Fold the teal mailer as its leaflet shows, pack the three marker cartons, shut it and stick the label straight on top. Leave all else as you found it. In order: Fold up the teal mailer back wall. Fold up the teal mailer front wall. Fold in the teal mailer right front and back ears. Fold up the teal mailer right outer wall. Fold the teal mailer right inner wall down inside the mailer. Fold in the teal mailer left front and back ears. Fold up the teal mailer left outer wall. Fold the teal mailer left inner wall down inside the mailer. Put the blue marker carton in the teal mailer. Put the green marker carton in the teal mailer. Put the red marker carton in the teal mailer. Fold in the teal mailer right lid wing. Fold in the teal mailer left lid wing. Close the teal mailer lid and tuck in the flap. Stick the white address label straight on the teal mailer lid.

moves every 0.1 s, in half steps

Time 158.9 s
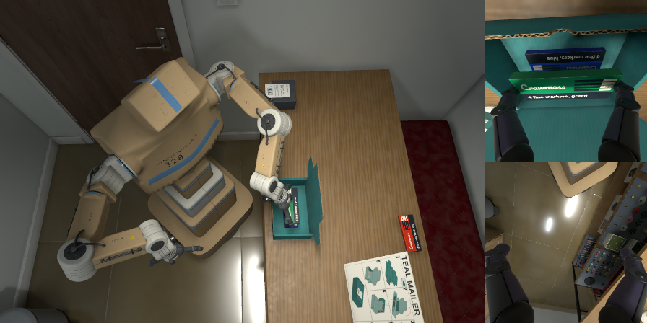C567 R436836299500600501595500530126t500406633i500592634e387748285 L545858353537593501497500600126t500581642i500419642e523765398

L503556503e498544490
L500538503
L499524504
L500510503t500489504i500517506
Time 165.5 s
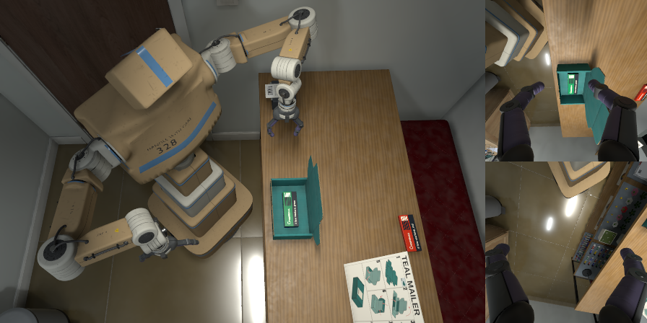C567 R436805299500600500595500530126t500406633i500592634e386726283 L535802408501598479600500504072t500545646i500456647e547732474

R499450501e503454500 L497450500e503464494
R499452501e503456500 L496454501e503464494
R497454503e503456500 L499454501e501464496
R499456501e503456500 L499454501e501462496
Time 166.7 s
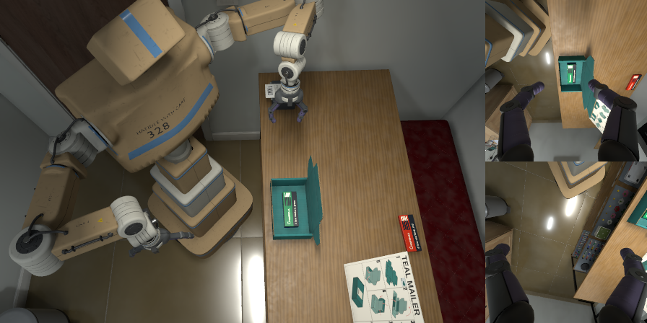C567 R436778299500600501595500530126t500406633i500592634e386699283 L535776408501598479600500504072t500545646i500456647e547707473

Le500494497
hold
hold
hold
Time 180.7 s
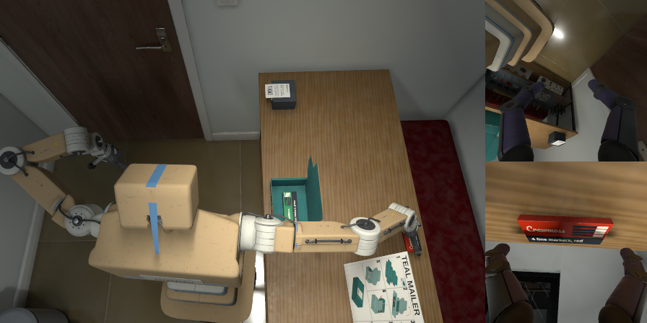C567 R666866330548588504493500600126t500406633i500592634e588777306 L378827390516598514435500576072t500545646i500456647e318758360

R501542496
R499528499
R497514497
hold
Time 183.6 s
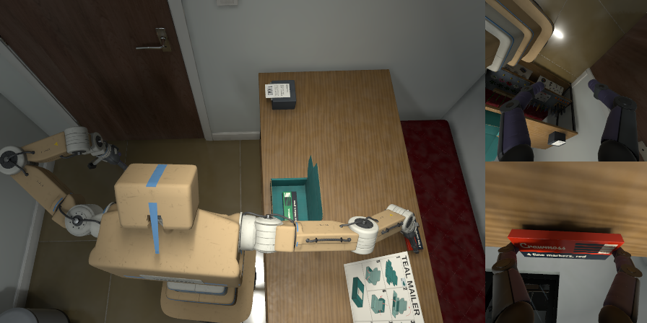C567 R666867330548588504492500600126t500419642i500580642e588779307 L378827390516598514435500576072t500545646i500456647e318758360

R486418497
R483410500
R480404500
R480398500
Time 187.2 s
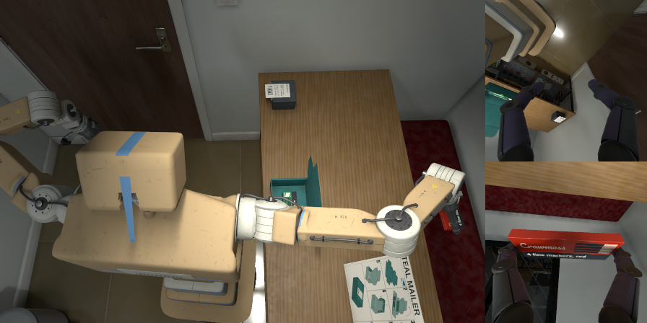C567 R659778331548588504492500600126t500419642i500580642e585704294 L378776390516598514435500576072t500545646i500456647e319709359

R497476497e501476501 L497478497e501476501
hold
hold
hold
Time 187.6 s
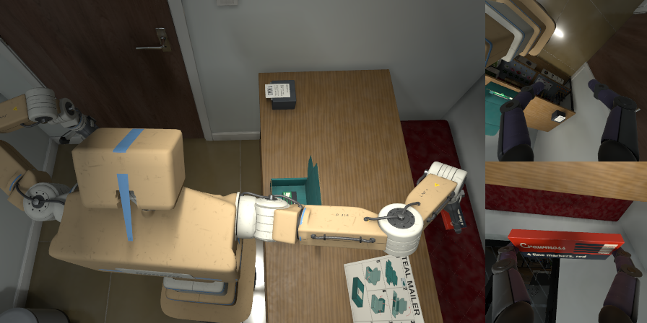C567 R659777331548588504492500600126t500419642i500580642e586701294 L378775390516598514435500576072t500545646i500456647e319706359

hold
hold
R464522534507500510500
R430550572513498521500
R415566593516494527500
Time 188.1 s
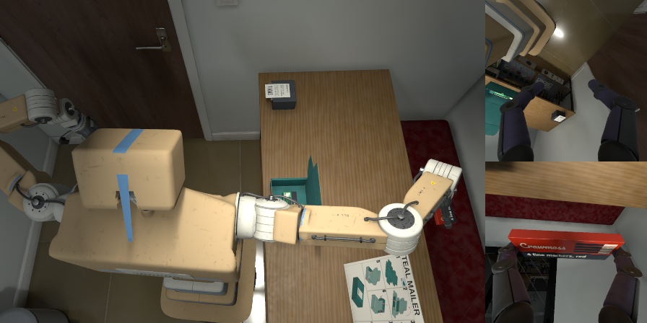C567 R653782338542590508491495600126t500419642i500580642e586704295 L377775390516598514435500576072t500545646i500456647e319706359

R415562593517492528500
R413552594516492527500
R409540596514490525500
R408526597512488522500
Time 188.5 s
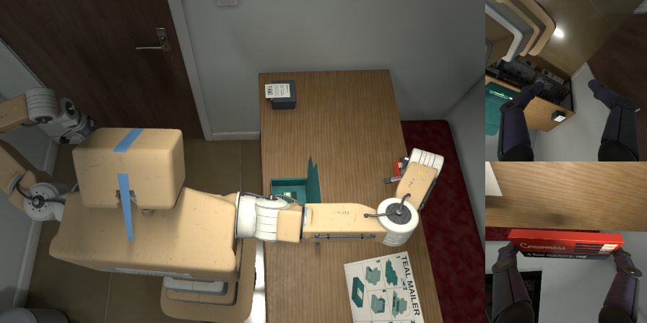C567 R634794358524595519488483598126t500419642i500580642e588713302 L378775390516598514435500576072t500545646i500456647e319706359

R405516600513488521500
R402506603513486521500
R402498600512484520500
R401488599510482515500
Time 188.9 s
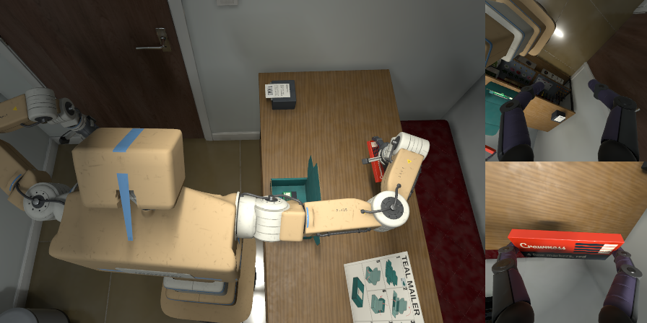C567 R617796377509596528483474595126t500419642i500580642e588725312 L377775390516598514435500576072t500545646i500456647e319706359

R396480597509482514500e487520568
R395472593509482511500e487502568
R395464590509480511500e484490565
R392460585509478508500e482486567 L497498497
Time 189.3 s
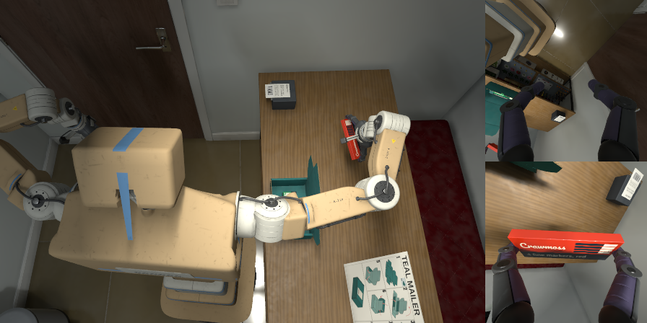C567 R596793398497594534473467591126t500419642i500580642e585727325 L378775390516598514435500576072t500545646i500456647e319706359

R392454582507478507500e478474568
R389450576507478504500e475470568
R389444571507476501500e473462568
R382440566506474500500e467452568
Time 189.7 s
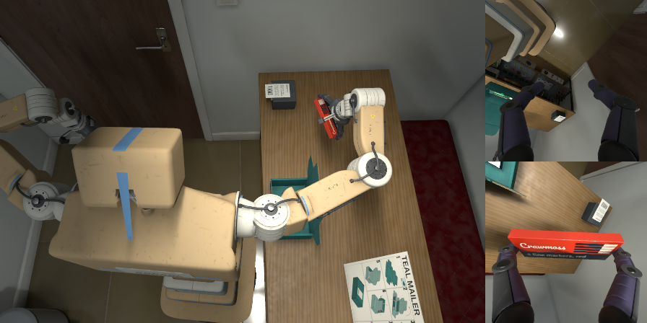C567 R571782417487592537459461582126t500419642i500580642e580721338 L377775390516598514435500576072t500545646i500456647e319706359

R382440558506476497500e460444564
R380442551506476494500e455440560
R373442544504474493500e444434563
R370444535504472490500e437432559
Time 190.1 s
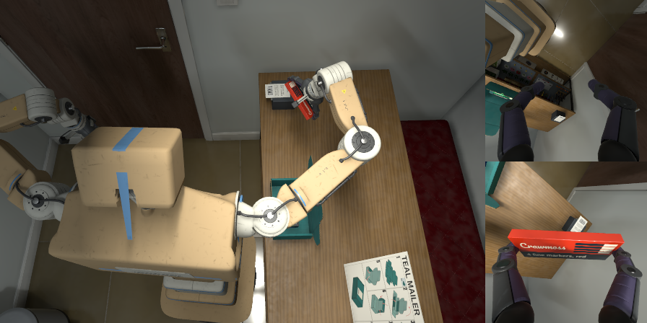C567 R546771428484591537443461572126t500419642i500580642e571708351 L377775390516598514435500576072t500545646i500456647e319706359

R367448530504472487500e427442560
R364458519504472484500e419448558
R362468510504472484500e410454555
R360480500503472483500e403460551
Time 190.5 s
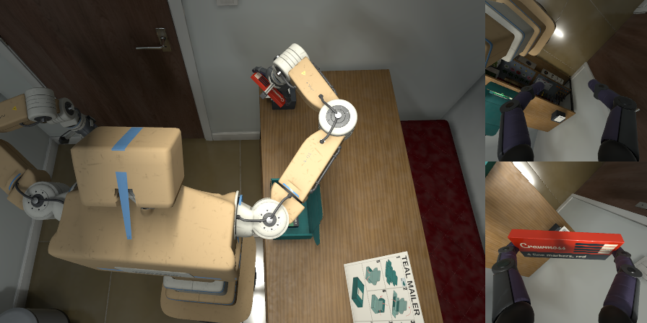C567 R518763433486592536426466558126t500419642i500580642e555696361 L377775390516598514435500576072t500545646i500456647e319706359

R356490490503470480500e390460547
R361504479501470479500
R361518468501470479500
R365532458500470480500e384498530
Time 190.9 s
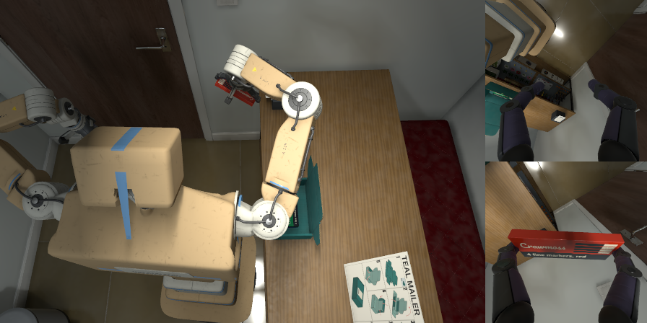C567 R489763430493593535411478541126t500419642i500580642e533691370 L377775390516598514435500576072t500545646i500456647e319706359

R375542448500472480500e381496518
R383552439498472482500e384502510
R392558431498472482500e388518506
R400562425498472482500
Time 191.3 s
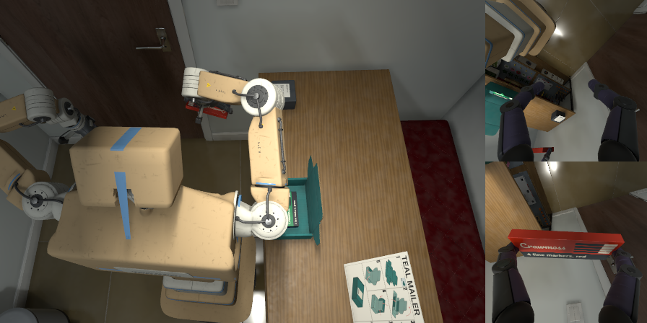C567 R466773420499594533404490524126t500419642i500580642e509691372 L377775390516598514435500576072t500545646i500456647e319706359

R410560426498474484500
R444540448498482490500
R481514479
hold
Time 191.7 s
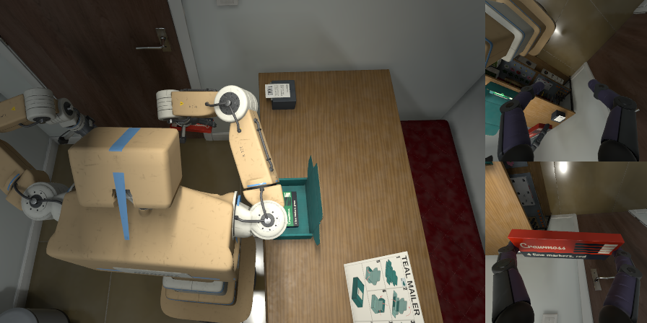C567 R451783408504594533400501509126t500419642i500580642e496696371 L377775390516598514435500576072t500545646i500456647e319706360

hold
hold
R501496496
B500501498
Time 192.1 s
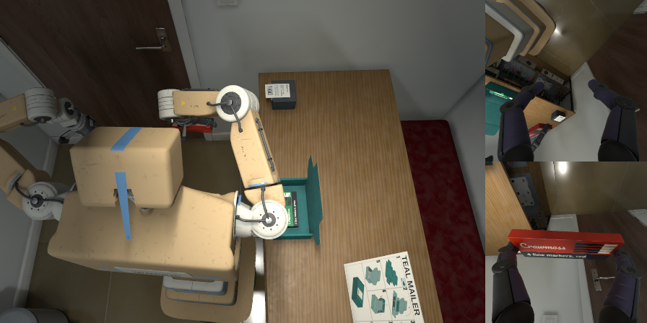C567 R451783409503594533400500509126t500419642i500580642e496696371 L377775390516598514435500576072t500545646i500456647e319706359

B501503490
B503505477
B505508464
B506512453
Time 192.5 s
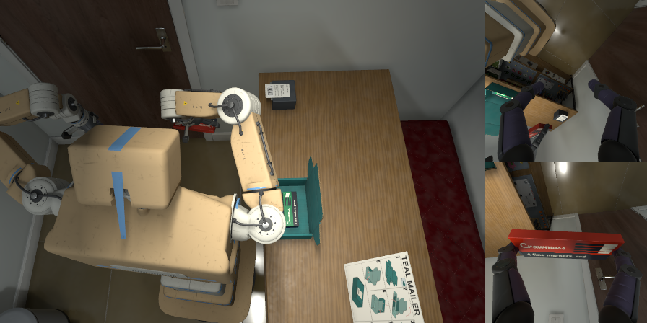C567 R455783409505594533401500515126t500419642i500580642e498696369 L380775395517598513440500580072t500545646i500456647e320706368

B507515443
B509516435
B510518426
B510519422
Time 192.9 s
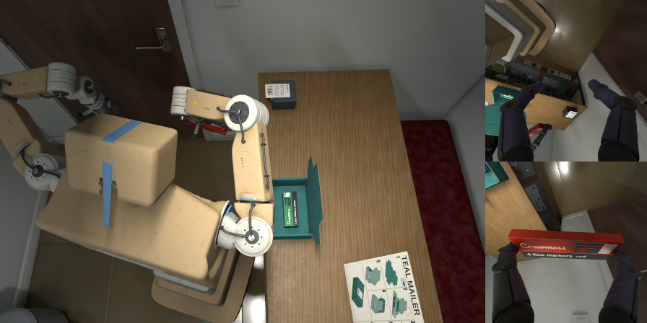C567 R468783410511594531406500533126t500419642i500580642e503696363 L391775409519598509455500589072t500545646i500456647e328706394

B511519420
B512520417
B511519420
B510519422
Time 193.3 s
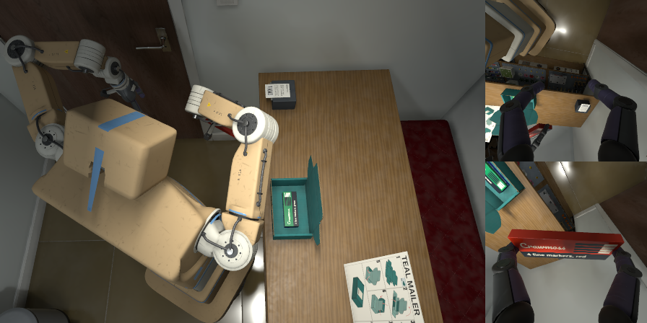C567 R484783407518594528416500554126t500419642i500580642e508696353 L410775425520598505477500597072t500545646i500456647e344706424

B510518428
B509516435
B508514443
B506512453
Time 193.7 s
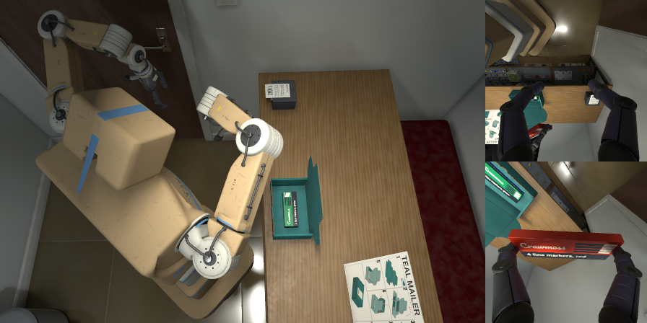C567 R497783402523594524428500569126t500419642i500580642e510696345 L427775434521598501496500600072t500545646i500456647e363706446

B504509465
B503505477
B502503489
B501502492
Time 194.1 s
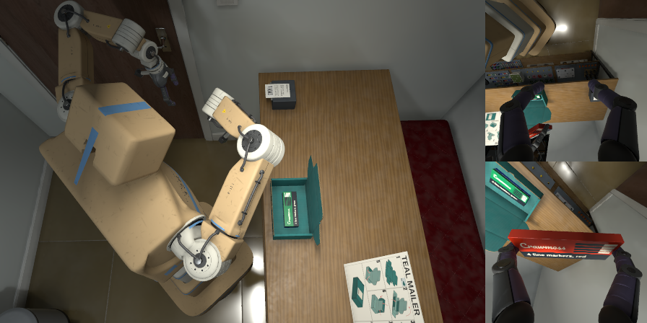C567 R501783399524594522433500574126t500419642i500580642e510696342 L434775436521598499504500600072t500545646i500456647e371706453

B503502485
B506504473
B508506462
B510508451
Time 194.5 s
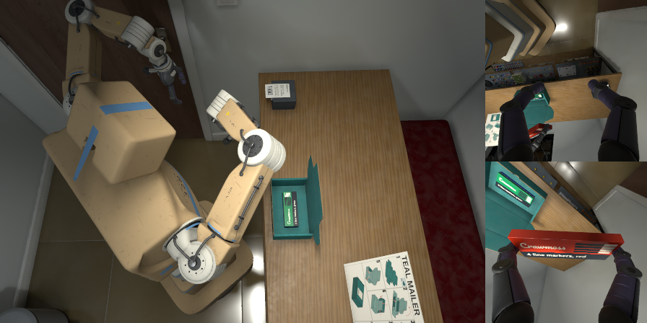C567 R506783397526594521437500578126t500419642i500580642e511696338 L440775437521598498509500600072t500545646i500456647e381706459

B512509441
B515510432
B516511426
B517512420
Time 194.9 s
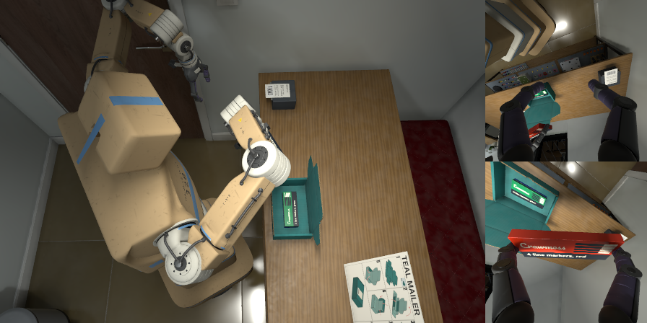C567 R520783387529594515454500589126t500419642i500580642e513696329 L464775440520598494529500596072t500545646i500456647e408706472

B518512417
B518511419
B517511421
B517511423
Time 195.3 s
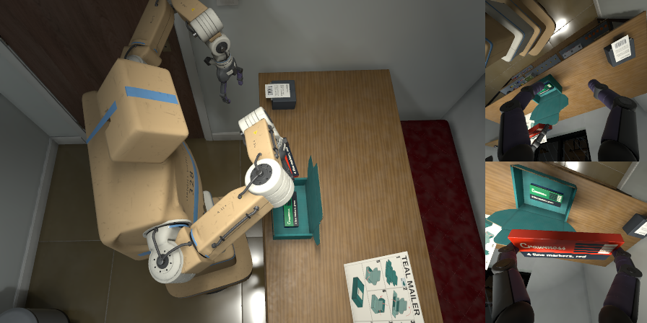C567 R534783372532594508476500597126t500419642i500580642e514696317 L492775436518598489550500586072t500545646i500456647e444706481

B515511429
B513510437
B511508446
B510507456
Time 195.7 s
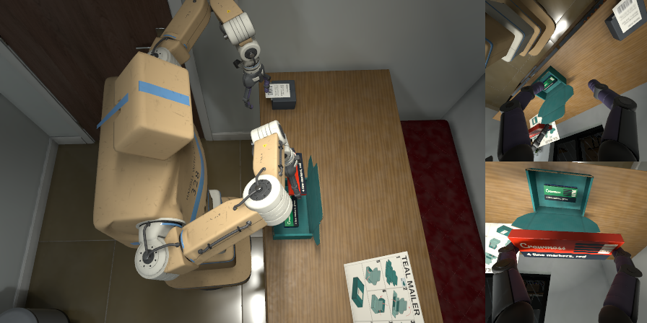C567 R542783359533594502494500600126t500419642i500580642e512696308 L513775429516598486566500576072t500545646i500456647e474706482

B507505467
B504503479
hold
hold
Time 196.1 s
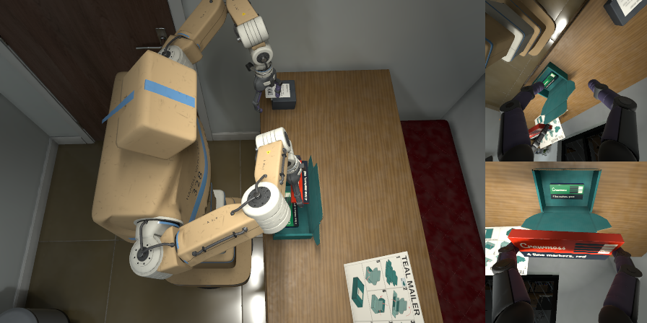C567 R544783353533594500501500600126t500419642i500580642e511696305 L520775426515598485571500571072t500545646i500456647e485706481

hold
hold
hold
hold
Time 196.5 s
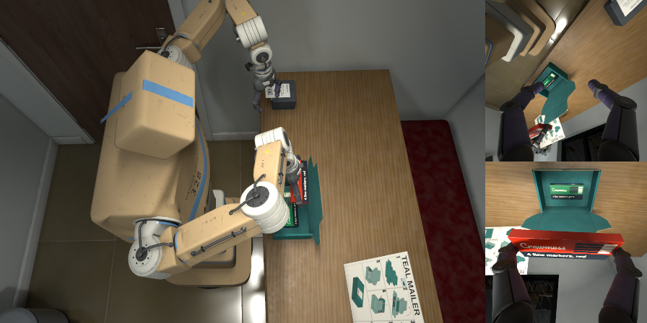C567 R544783353533594500501500600126t500419642i500580642e511696305 L519775426515598485570500571072t500545646i500456647e484706481

hold
hold
hold
R497502497e503516503 L497502497
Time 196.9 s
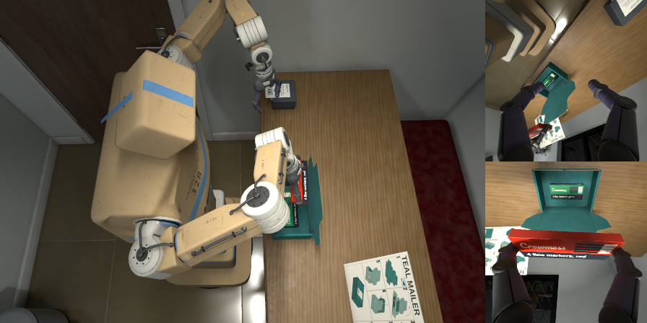C567 R544783353533594500501500600126t500419642i500580642e511696305 L519775426515598485570500571072t500545646i500456647e484706481

R497512497e506530500 L497512497e500516500
R497524497e507544499 L497524497e500528500
R497532497e506552500 L497532497e500536500
R497542497e506560500 L497540497e500544500
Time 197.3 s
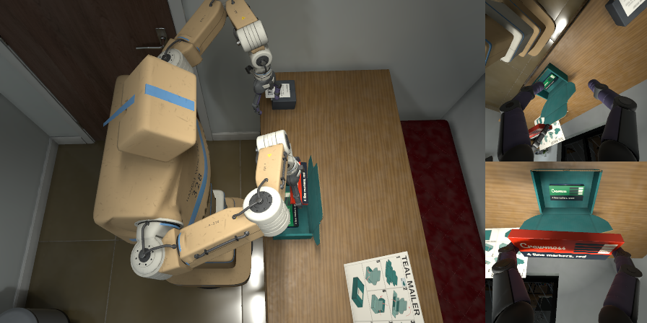C567 R544787353533594500501500600126t500419642i500580642e512704304 L519779426515598485570500571072t500545646i500456647e484710481

R497548497e506566500 L497548497e503550500
R497550497e506564500 L497550497e503550500
R497546497e504556501 L497544497e501546501
R497538497e501548501 L497536497e500540500
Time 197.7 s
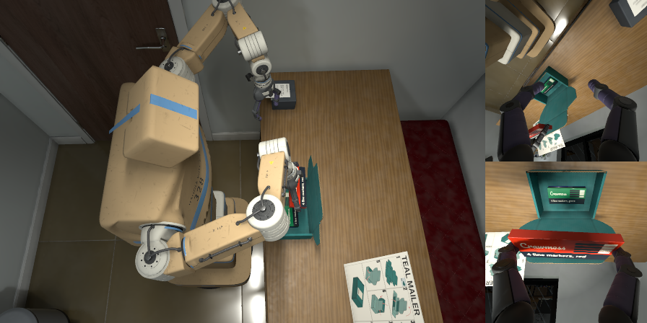C567 R544799353533594500501500600126t500419642i500580642e513716304 L519790426515598485570500571072t500545646i500456647e485720481

R497536497e501548501 L497536497e500542500
R497538497e501550501 L497538497e501544499
R497542497e501554501 L497542497e503546500
R497540497e501552501 L497540497e500546500
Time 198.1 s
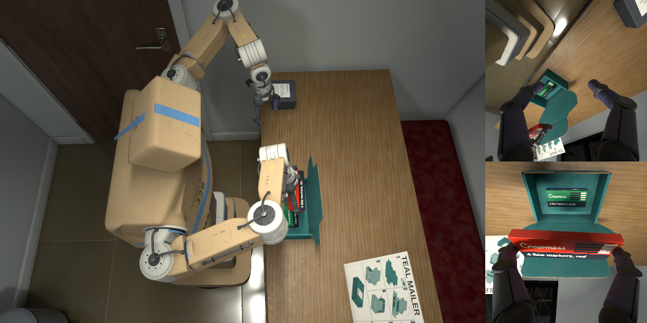C567 R544807353533594500501500600126t500419642i500580642e514726304 L519799426515598485570500571072t500545646i500456647e485729481

R497540497e501552501 L497540497e500546500
R497542497e501554501 L497542497e500546500
R497550497e503560503 L497548497e503552500
R497544497e503554503 L497542497e503548500
